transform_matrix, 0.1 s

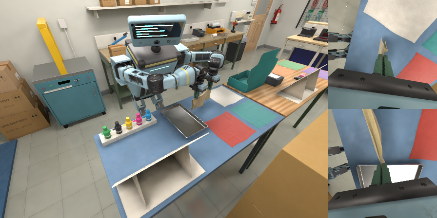R 427 141 138, 0 0 -100, 98 22 0, 3. L 388 317 137, 0 -1 -100, 97 24 0, 3. Base. Camera 1044 -527 740, -66 42 -63, 54 84 -1
right matrix: -0.217 0.976 -0.003 0.427 0.976 0.217 -0.003 0.141 -0.002 -0.004 -1.000 0.138; gripper: 0.003
left matrix: -0.236 0.972 0.002 0.388 0.972 0.236 -0.006 0.317 -0.007 0.001 -1.000 0.137; gripper: 0.003
base: 0.000 0.000 0.000

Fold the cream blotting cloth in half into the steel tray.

right matrix: -0.326 0.945 -0.003 0.441 0.945 0.326 -0.003 0.140 -0.002 -0.004 -1.000 0.138
left matrix: -0.336 0.942 0.003 0.383 0.942 0.336 -0.006 0.311 -0.007 0.001 -1.000 0.137; gripper: 0.004
